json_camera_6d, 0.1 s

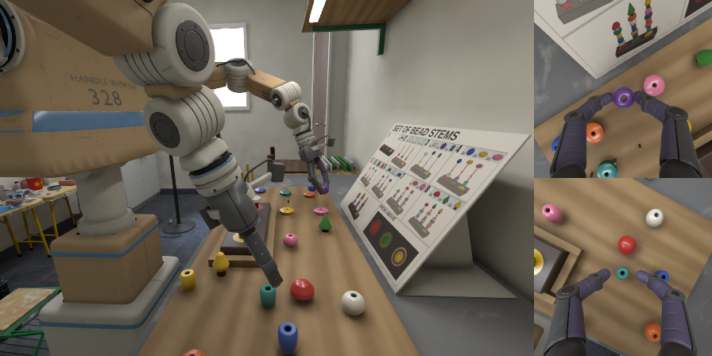R -1 132 368, 38 85 37, 37 23 -90, 37, tips 0 -27 146, 0 26 147. L 176 30 773, 35 94 2, -55 23 -81, 28, tips 0 23 146, 0 -21 146. Base. Camera 300, -2 -97 -25
{"right": {"position": [-0.001, 0.132, 0.368], "rotation": [0.846, -0.483, 0.226, 0.370, 0.228, -0.900], "gripper": 0.037, "thumb": [0.000, -0.027, 0.146], "index": [0.000, 0.026, 0.147]}, "left": {"position": [0.176, 0.030, 0.773], "rotation": [0.760, -0.270, -0.592, -0.548, 0.225, -0.806], "gripper": 0.028, "thumb": [0.000, 0.023, 0.146], "index": [0.000, -0.021, 0.146]}, "base": [0.000, 0.000, 0.000]}

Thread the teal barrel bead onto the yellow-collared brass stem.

{"right": {"position": [-0.001, 0.132, 0.368], "rotation": [0.846, -0.483, 0.226, 0.370, 0.227, -0.901], "gripper": 0.037, "thumb": [0.000, -0.027, 0.147], "index": [0.000, 0.027, 0.147]}, "left": {"position": [0.144, -0.012, 0.739], "rotation": [0.761, -0.265, -0.592, -0.549, 0.223, -0.806], "gripper": 0.013, "thumb": [0.000, 0.014, 0.143], "index": [0.000, -0.007, 0.142]}, "base": [0.000, 0.000, 0.000]}
